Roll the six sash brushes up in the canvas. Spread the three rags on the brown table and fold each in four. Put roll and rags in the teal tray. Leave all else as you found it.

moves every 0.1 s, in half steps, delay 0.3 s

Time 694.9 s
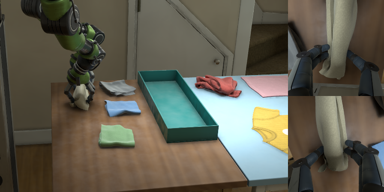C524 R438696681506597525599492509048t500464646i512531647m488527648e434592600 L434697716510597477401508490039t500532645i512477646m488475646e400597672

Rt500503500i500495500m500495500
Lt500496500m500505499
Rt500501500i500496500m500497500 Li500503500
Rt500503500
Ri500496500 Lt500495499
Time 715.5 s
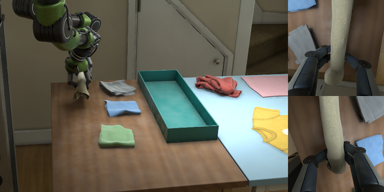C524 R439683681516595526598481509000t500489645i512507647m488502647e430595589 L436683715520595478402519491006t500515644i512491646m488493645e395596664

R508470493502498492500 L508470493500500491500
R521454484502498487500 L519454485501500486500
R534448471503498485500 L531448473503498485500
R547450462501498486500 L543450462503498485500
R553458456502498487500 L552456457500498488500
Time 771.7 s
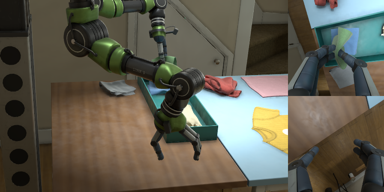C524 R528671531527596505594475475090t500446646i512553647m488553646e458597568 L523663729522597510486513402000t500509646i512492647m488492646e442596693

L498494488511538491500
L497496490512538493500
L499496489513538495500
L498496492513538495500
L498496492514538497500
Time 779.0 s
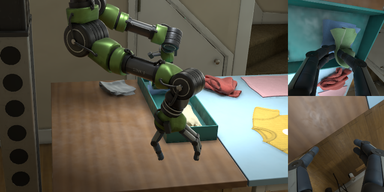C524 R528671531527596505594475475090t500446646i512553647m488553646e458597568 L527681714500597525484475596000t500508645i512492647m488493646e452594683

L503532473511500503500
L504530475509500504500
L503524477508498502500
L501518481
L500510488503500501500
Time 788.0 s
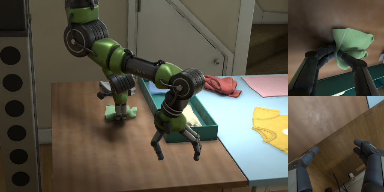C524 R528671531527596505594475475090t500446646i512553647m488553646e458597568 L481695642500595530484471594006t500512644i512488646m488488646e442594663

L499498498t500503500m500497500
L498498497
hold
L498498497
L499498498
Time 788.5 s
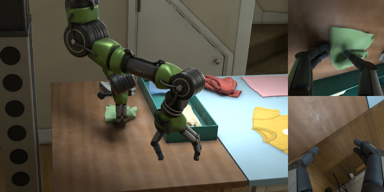C524 R528671531527596505594475475090t500446646i512553647m488553646e458597568 L481695641500595530484471594038t500529645i512473646m488473646e442594663

L501498497
L501498497
hold
L499498498
L497498499
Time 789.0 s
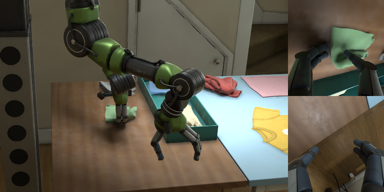C524 R528671531527596505594475475090t500446646i512553647m488553646e458597568 L481695640500595530484470594038t500529645i512473646m488473646e443594662

hold
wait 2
L500492500499500498500
L499484498495500496500
L498474497490498494500
L496466497486498492500
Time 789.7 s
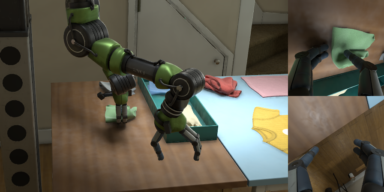C524 R528671531527596505594475475090t500446646i512553647m488553646e458597568 L481694640500595530484471594038t500529645i512473646m488473646e443594662

L499462498482496489500
L497460499481496487500
L498460501480496488500
L497460502478496489500
L497466504481496490500
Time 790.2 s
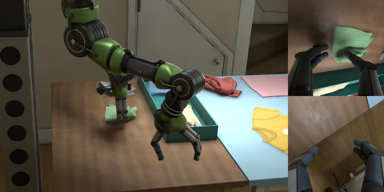C524 R528671531527596505594475475090t500446646i512553647m488553646e458597568 L481689639505597523481479596038t500529645i512473646m488473646e437596670

L497474504484496493500
L498484501491498496500
L498492501
hold
hold
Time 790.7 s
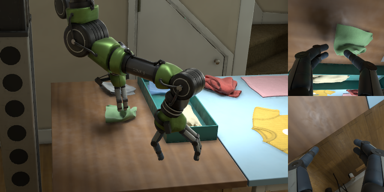C524 R528671531527596505594475475090t500446646i512553647m488553646e458597568 L481681639512599508477495597038t500529645i512473646m488473646e429597681

hold
R485498518503496498500t500508500i500492500m500491500 L498498508496494497500
R471500537504492495500t500512500i500488500m500488500 L497496515494486497500t500496499i500503499m500503499
R454502565509488495500t500512500i500488500m500488500 L496492525488476495500t500497500i500503500m500503500
R442504585509484495500t500512500i500488500m500488500 L497490531485470494500i500502500m500502500
R438504597509482495500t500512500i500488500m500488500 L498490538483466494500t500493498i500505499m500505499
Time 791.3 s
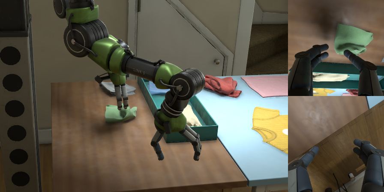C524 R528671531527596506594475476087t500447646i512551647m488551646e457597569 L481680639513599506476497597038t500529645i512473646m488473646e428597683

R438506602509482495500t500512500i500488500m500488500 L501492538482464492500t500499500i500501500m500501500
R441506602510482497500t500512500i500488500m500488500 L500494537481462495500t500495499i500504499m500504499
R442508601510482497500t500512500i500488500m500488500 L499494535481462495500t500501501i500500501m500500501
R442508601510482497500t500503500i500499500m500499500 L501494534482464496500t500496500i500503500m500503500
R443508603509484495500t500505498i500496499m500497499 L501494534482464496500t500502501i500499501m500498501
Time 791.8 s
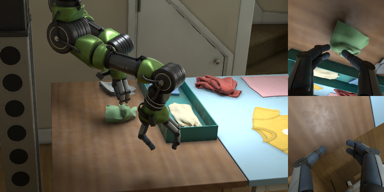C524 R515672552529594516595473486045t500469646i512530647m488530647e439597579 L481678646517598497453511587028t500523644i512477646m488478646e420597690

R443508603509484495500t500504500i500496500m500497500 L501496534482464496500
R445508602508484498500t500505500i500495500 L503498533482462496500t500503501
R446508604508484498500i500496500m500496500 L504498532482462496500i500499500
R447508606508484498500m500499500 L503500530480464497500
R449510605510486497500t500506498i500495499m500496499 L505500529480464497500
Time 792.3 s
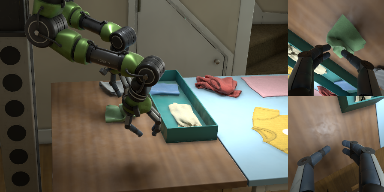C524 R503674575529592525596471497026t500479645i512521647m488522646e422593580 L482677654522597488430524568028t500523645i512478646m488478646e411595693

R449510605510486497500t500501500i500499500m500499500 L505502529480464497500
R452512605508486498500t500499500m500498500 L506502527481464499500
R452512607508486498500t500497501 L508504526481464499500
R452512607508488498500 L508504523481464499500
R452512607508488498500 L508506523479464500500
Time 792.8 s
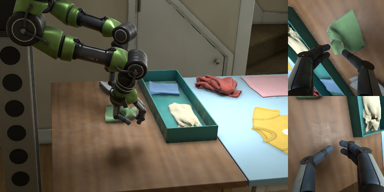C524 R491676599527590533595469507018t500483645i512517646m488519646e413590566 L483677660528594480415534541029t500524646i512477646m488477647e404594690

R456512610506488499500 L509508520480464502500
R459514610506488499500 L512512516480464502500
R460516612506490499500 L516514512480462502500
R462516608506492499500 L517516506483464503500
R471514595504494500500 L518518499486470503500
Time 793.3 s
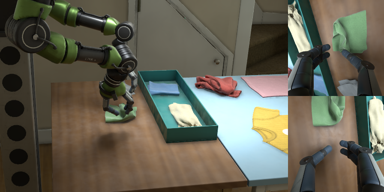C524 R481679623525589539593467514020t500481645i512518646m488518646e425592551 L485678665534591475408537510029t500524646i512477646m488477647e402594684

R479512574 L515518494489478504500
R488508544 L510512494492486502500
hold
hold
hold
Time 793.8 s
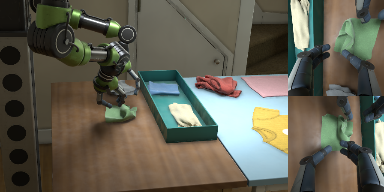C524 R474683644524587542592466518020t500481645i512518646m488518646e437595554 L489682666538589473407534484029t500524646i512477646m488477647e405595682

hold
hold
R501500502
R503502501
hold
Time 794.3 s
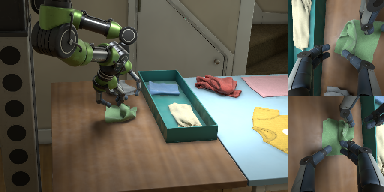C524 R474683645524587543592466518020t500481645i512518646m488518646e438595555 L490682665538588472408534482029t500524646i512477646m488477647e405595682

hold
hold
R498500497503502498500t500504500i500496500m500497500 L492498498499500498500t500496500i500504500m500504500
R495500496505502497500t500505500i500495500m500496500 L486498499496502497500t500495500i500505500m500505500
R493504495510504497500t500505500i500495500m500496500 L474496499492504498500t500495500m500505500
R492508493514506497500t500505500i500495500m500496500 L467496498489504497500t500495500i500505500m500505500
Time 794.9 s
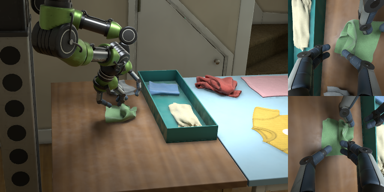C524 R474683645524587543592466517018t500482645i512517647m488517646e438595555 L490682665538588472408534482028t500523646i512478646m488478647e405595682

R492514493516508496500t500505500i500495500m500496500 L461496497488504495500t500495500i500505500m500505500
R494516494513508495500t500505500i500495500m500496500 L461498497488504495500t500495500i500505500m500505500
R495516496510506497500t500505500i500495500m500496500 L461500497488506495500t500495500i500505500m500505500
R498516497507504496500t500505500i500495500m500496500 L463502496490506494500t500495500i500505500m500505500
R500518500505502497500i500496500m500496500 L463506496490504494500t500495500i500505500m500505500
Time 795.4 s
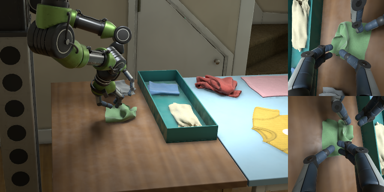C524 R473685644529582550592462510003t500490645i512509647m488511646e435594551 L483682665540585465408535482012t500515646i512486647m488485647e399593680

R501518502505502497500m500496500 L465510495491504496500t500495500i500505500m500505500
R501518502t500502499i500498499m500499500 L467516494492504498500t500495500i500505500m500505500
R503516501t500505498i500495498m500497499 L470522492492504498500t500499500i500501500m500501500
R504516500t500509496i500492497m500495498 L475528493t500495498i500503499m500504499
R505516502503502501500i500493497 L481532495495502498500t500491496i500507497m500507497
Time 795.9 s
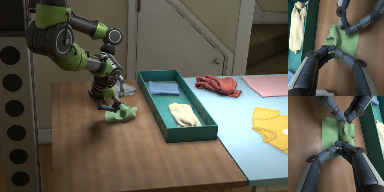C524 R473689644532579553591459506000t500494645i512505647m488506646e436594551 L475683663541580457409537482000t500507646i512493647m488492647e394591676

R505518502t500502499i500498499m500500499 L485534494t500487494i500510496m500510496
R505518502t500501500 L491534496t500492496i500507497m500507497
R507516501 L494536497t500499500i500501500m500501500
R507514501t500502499i500497499m500499500 L496536497
R505512502 L497530499t500499500
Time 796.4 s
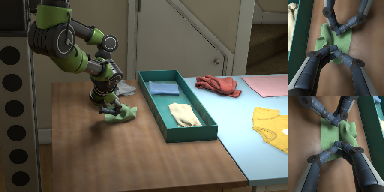C524 R474693644532578553591460505000t500496645i512504647m488506646e436594553 L471690662541578453409537482000t500502644i512496646m488496646e395591675

R504510503 L499522498t500496499i500503499m500504499
R503506501 L499514498t500492496i500507497m500507497
Rt500506497i500494497m500496498 Lt500489494i500510496m500510495
Rt500510495i500491496m500493497 L497504499t500489494
Lt500490495
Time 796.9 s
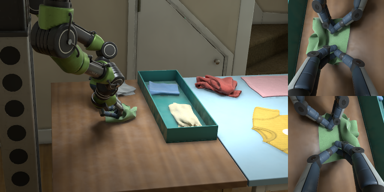C524 R475696644532578554591459505000t500496645i512504647m488506646e437595555 L470696661541578453409538482000t500503645i512495646m488495647e398592675

L497504499498500501500
Rt500508496
hold
hold
hold
hold
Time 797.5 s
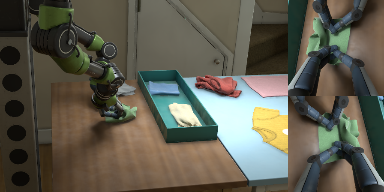C524 R475696644532578553591459505000t500498644i512503646m488505645e437595555 L470696661542578453409538482000t500502644i512496646m488496646e398592675

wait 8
R503500501
R507500501
R513500499
R520498498
R522498499
R523498501
R521500500
R522500499
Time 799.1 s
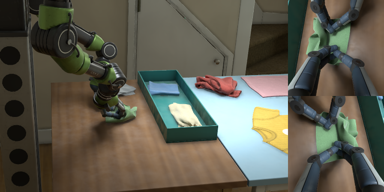C524 R478696644532578554591460505000t500498644i512503646m488505645e437595557 L470696661542578453409538482000t500502644i512496646m488496646e398592675

R522500499
R522500499
R521500500
R522500499
R518500499
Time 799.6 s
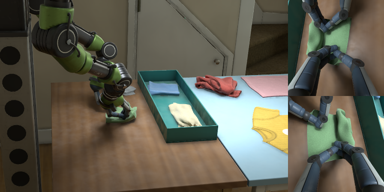C524 R483696644532578554591460505000t500498644i512503646m488505645e437596560 L470696661542578453409538482000t500502644i512496646m488496646e398592675

R513500499
R507500501
hold
hold
hold
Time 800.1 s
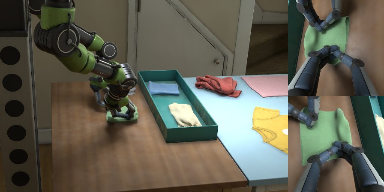C524 R487696644532578554591460505000t500498644i512503646m488505645e438596562 L470696661542578453409538482000t500502644i512496646m488496646e398592675

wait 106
R504500500
R508500502
R514500504
R517500506
R520500507
R521500509
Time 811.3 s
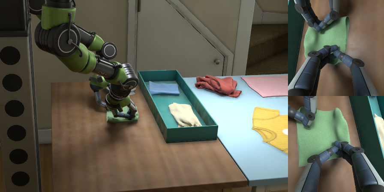C524 R489696644532578554591459505000t500498644i512503646m488505645e438596563 L470696661542578453409538482000t500502644i512496646m488496646e398592675

R521498509
R522498511
R519500510
R519500510
R520498512
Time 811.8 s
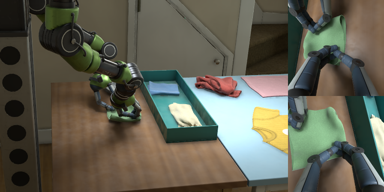C524 R493696646532578554591460505000t500498644i512503646m488504645e441597567 L470696661542578453409538482000t500502644i512496646m488496646e398592675

R520498512
R517500509
R511500508
R507500505
hold
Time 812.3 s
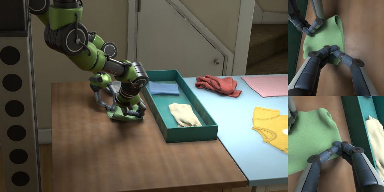C524 R498696648532578554591460505000t500498644i512503646m488504645e444597570 L470696661542577453409538482000t500502644i512496646m488496646e398592675

hold
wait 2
R499494498
R496486497
R491478496502498499500
R483472494
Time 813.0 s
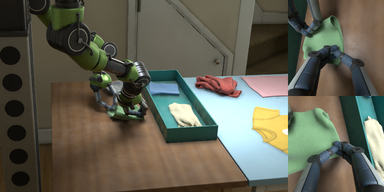C524 R499695649532578553591460505000t500498644i512503646m488504645e445597570 L470696661542577453409538482000t500502644i512496646m488496646e398592675

R477472492504498500500
R470478492
R467484491
R465492490
R463498491t500505498i500495498m500497499
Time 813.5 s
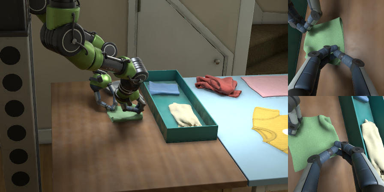C524 R495690648532577555591459505000t500498644i512503646m488504645e440597566 L470696661542577453409538482000t500502644i512496646m488496646e398592675

R463504491503498501500t500501500i500498499m500501500
R466512492t500499500i500499499
R470520492
R476528495500500500500t500501499i500498499m500499500
R482532496
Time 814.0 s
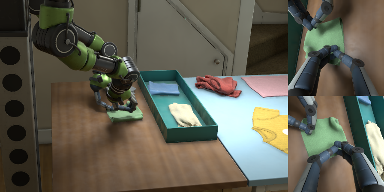C524 R487690646531577556591459505000t500496645i512504646m488506646e436596560 L470696661542577453409538482000t500502644i512496646m488496646e398592675

R490528499
R493524499
Rt500503499i500497499m500498499
Rt500508497i500493498m500495498
R499502498t500510496i500491497m500493497
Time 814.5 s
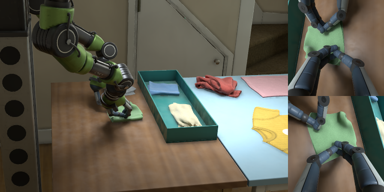C524 R483696645531577556591459505000t500496644i512504646m488506646e437596561 L470696661542578453409538482000t500502644i512496646m488496646e398592675

hold
Ri500492496
hold
L498500501
L501498502
L509496504501498502500
L517494506
L522494506500496500500
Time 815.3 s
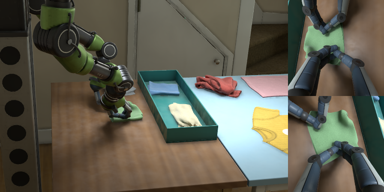C524 R483697645531577556591459505000t500498644i512503646m488505646e438596561 L470696662541578453409538482000t500502644i512496646m488496646e398592675

L525496507500494500500
L522500506500494500500
L522500506500494500500
L522500506500492500500
L523500508500492500500
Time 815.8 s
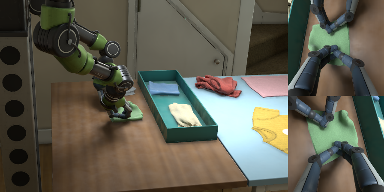C524 R483697645531577556591459505000t500498644i512503646m488505646e438596561 L475695663543578454410537479000t500502644i512497646m488496646e400593676

L523500508500492500500
L523500508500492500500
L523502508500492500500
L523502508500492500500
L523500508500492500500
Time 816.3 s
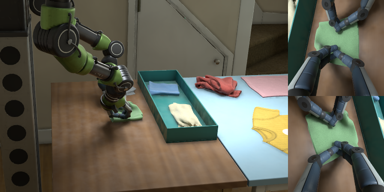C524 R483697645531577556591459505000t500498644i512503646m488505646e438596561 L480695665545578457411537474000t500502644i512497646m488496646e404594676

L521500509500494500500
L519500510500494500500
L519500510500494500500
L520500512
L520500512500496500500
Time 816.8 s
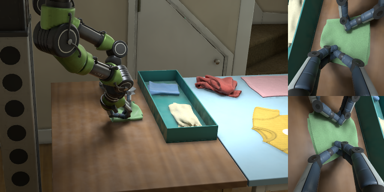C524 R483697645531577556591459505000t500498644i512503646m488505646e438596561 L485696667547578459412537469000t500502644i512497646m488496646e407595677

L516500512
L512500509
hold
hold
hold
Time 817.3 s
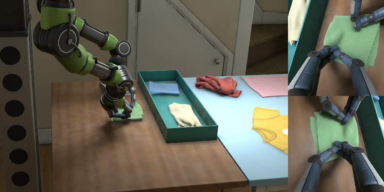C524 R483697645531577556591459505000t500498644i512503646m488505646e438596561 L489696669548578460413537467000t500502644i512497646m488497645e410596677

hold
hold
L500500500
hold
hold
L500500500
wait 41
R499494498 L500492500i500508496
R499484498t500502498i500498498m500498499 L501484502t500497497i500503497m500503498
R500472496498500501500t500489501i500509500m500509501 L499472503501498502500t500510501i500491500m500491501
R501462493t500479501i500517500m500517501 L498466505500498504500t500520502i500482501m500482501
R500458488497502504500t500480502i500518501m500516501 L495460507499496507500t500520502i500482501m500482501
